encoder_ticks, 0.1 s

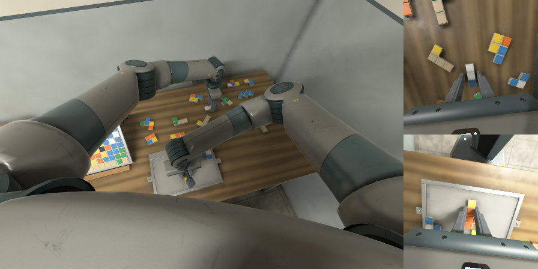R joints 66 -5 -118 108 58 -76 -81, 302 107 31, -1 -1 -100, -41 91 0, 23. L joints 66 6 -95 51 -105 70 -19, 700 43 19, 0 0 -100, 92 39 0, 38. Torso joints 864. Base. Head 9 62. Camera 121 10 770, 47 7 -88, 15 -99 0
2797,1996,707,3281,2711,1185,1126,23,2802,2119,971,2623,858,2841,1831,38,864,0,0,2048,2145,2750

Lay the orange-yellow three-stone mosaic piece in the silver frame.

2796,2000,707,3283,2708,1190,1125,38,2801,2117,972,2618,859,2841,1833,1,864,0,0,2048,2145,2750
